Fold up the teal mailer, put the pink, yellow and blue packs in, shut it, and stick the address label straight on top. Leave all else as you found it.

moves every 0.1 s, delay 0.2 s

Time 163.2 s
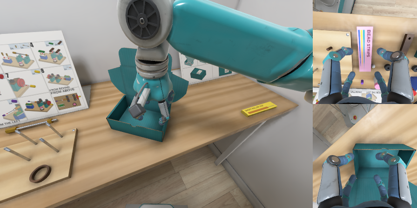C543 R509557306502600510446493584069t500459623i541500623m500541623r459500623e576515281 L374569261500600500464500407075t500545623i544500624m500456623r456500623e358487196 E501543

R562500516498491500500
R562499516498491500500 L500500499
R561499516499491500500 L500504499
R561499516499491500500 L500510500
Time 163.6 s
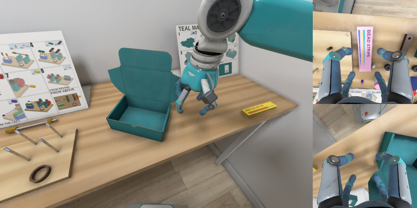C543 R533558312502600507436496577069t500459623i541500623m500541623r459500623e595512280 L374569261500600500464500407075t500545623i544500624m500456623r456500623e358487196 E501543

R560499516498491499500 L499512500
R561499517498490499500 L499513499
R562499517499490500500 L499513499
R562499516499491500500e526487484 L499511500
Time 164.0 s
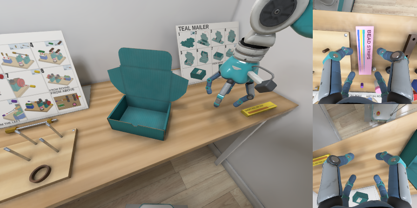C543 R563557321501600504425498566069t500459623i541500623m500541623r459500623e618504272 L373574261500600500464499407075t500545623i544500624m500456623r456500623e359491196 E501543

R561500516498491499500e521489485 L499506499
R560500516498491499500 L500501500
R561499517499490499500
R560501517499490500500
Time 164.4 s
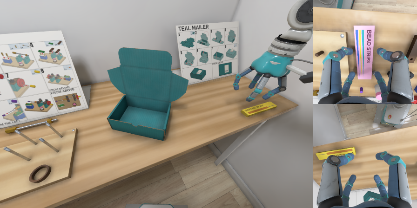C543 R591557328501600501417500555069t500459623i541500623m500541623r459500623e628498266 L373578261500600500464500407075t500545623i544500624m500456623r456500623e359493196 E501543

R554510514499492500500
R543519511499493499500
R524524506
R507523502
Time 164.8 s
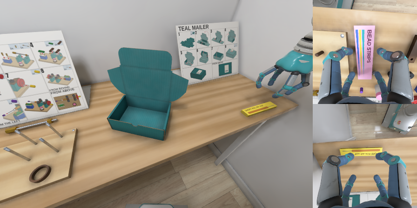C543 R612560334500600499411500546069t500459623i541500623m500541623r459500623e630496264 L373578261500600500464500407075t500545623i544500624m500456623r456500623e359493197 E501543

R500513499
hold
R500499499
hold
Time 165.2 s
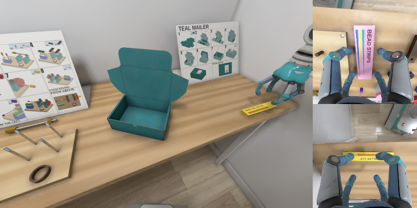C543 R616568335501600499410501543069t500459623i541500623m500541623r459500623e628499265 L373578261500600500464500407075t500545623i544500624m500456623r456500623e359493196 E501543

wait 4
R500498499
hold
hold
hold
R497510498 L500506500
R495521497501501501500 L500513500
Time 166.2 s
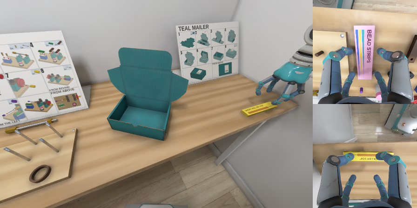C543 R616568334501600499410501543069t500459623i541500623m500541623r459500623e628499265 L373578261500600500464500407075t500545623i544500624m500456623r456500623e359493196 E501543

R494524497 L500514500
R495522498 L500511499
R497518498 L500506499
R499514499
